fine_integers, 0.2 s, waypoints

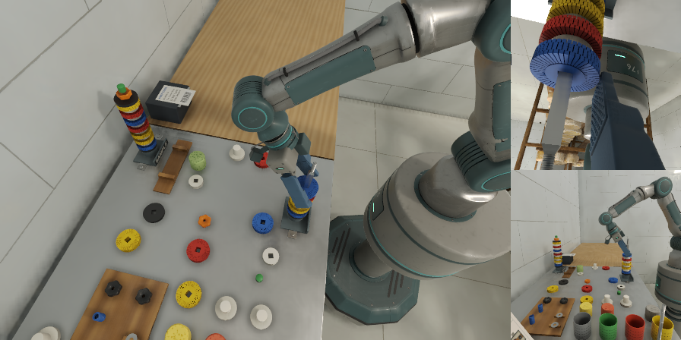R 399 209 172, -55 -19 -81, 20 -97 9, 72. Camera 384 591 714, 21 -51 -83, -90 -44 4
39941,20907,17157,28460,2514,-8880,7176

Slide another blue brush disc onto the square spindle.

41156,20938,18029,28480,2519,-8870,7176
